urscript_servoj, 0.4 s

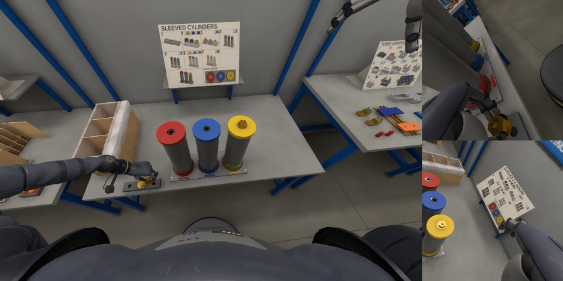R joints 129 67 -96 85 -62 87 160, 502 -360 1368, -1 0 -100, 71 70 -1, 96, tips 15 -32 111, 21 124 112, 4 125 112, -12 126 109, -30 121 88. L joints 58 67 -110 91 134 -28 -97, 378 319 794, 0 0 -100, -21 98 0, 27, tips 15 -22 124, 24 -64 125, 7 -64 125, -10 -40 60, -21 -40 54. Torso joints 805. Base. Head 0 55. Camera 123 0 1506, 57 0 -82, 0 -100 0
servoj([2.2544, 1.1626, -1.6719, 1.4765, -1.0854, 1.5208, 2.7927]) # right
rq_move(0) # right
set_thumb([0.015, -0.032, 0.111]) # right
set_index([0.021, 0.124, 0.112]) # right
set_middle([0.004, 0.125, 0.112]) # right
set_ring([-0.012, 0.126, 0.109]) # right
set_little([-0.030, 0.121, 0.088]) # right
servoj([1.0196, 1.1708, -1.9167, 1.5800, 2.3415, -0.4870, -1.6895]) # left
rq_move(183) # left
set_thumb([0.015, -0.022, 0.124]) # left
set_index([0.024, -0.064, 0.125]) # left
set_middle([0.007, -0.064, 0.125]) # left
set_ring([-0.010, -0.040, 0.060]) # left
set_little([-0.021, -0.040, 0.054]) # left
set_torso([0.805])
set_base([0.000, 0.000, 0.0000])
set_head([-0.0011, 0.9597])

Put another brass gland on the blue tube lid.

servoj([2.2553, 1.1611, -1.6713, 1.4746, -1.0852, 1.5223, 2.7928]) # right
set_little([-0.029, 0.122, 0.088]) # right
servoj([1.4028, 1.3589, -2.1191, 1.8725, 2.0059, -0.4190, -1.0743]) # left
rq_move(223) # left
set_thumb([0.016, -0.042, 0.119]) # left
set_index([0.023, -0.055, 0.122]) # left
set_middle([0.005, -0.053, 0.121]) # left
set_ring([-0.010, -0.041, 0.057]) # left
set_little([-0.021, -0.041, 0.052]) # left
set_torso([0.804])
